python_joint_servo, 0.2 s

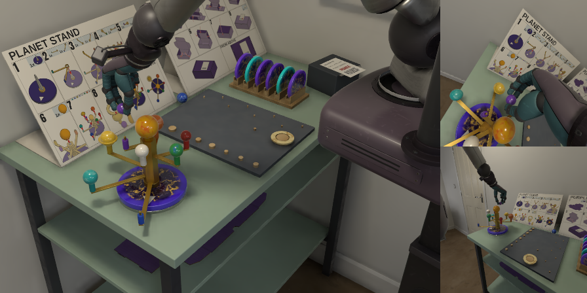R joints -56 45 -22 97 -37 16 78, 534 313 213, 0 0 -100, 100 -1 0, 18, tips 16 30 124, 24 62 125, 6 63 126, -10 41 61, -22 40 55. Torso joints 863. Base. Camera -308 833 764, 60 -57 -56, -69 -72 0
arm.servo_j([-0.973, 0.781, -0.382, 1.688, -0.653, 0.276, 1.363])
arm.gripper.move(0.018)
arm.move_thumb(0.016, 0.030, 0.124)
arm.move_index(0.024, 0.062, 0.125)
arm.move_middle(0.006, 0.063, 0.126)
arm.move_ring(-0.010, 0.041, 0.061)
arm.move_little(-0.022, 0.040, 0.055)
torso.move(0.863)
base.move(0.000, 0.000, 0.000)

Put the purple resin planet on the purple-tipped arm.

arm.servo_j([-1.070, 0.784, -0.417, 1.730, -0.668, 0.241, 1.403])
arm.gripper.move(0.003)
arm.move_thumb(0.015, 0.035, 0.124)
arm.move_index(0.024, 0.061, 0.124)
arm.move_middle(0.006, 0.059, 0.125)
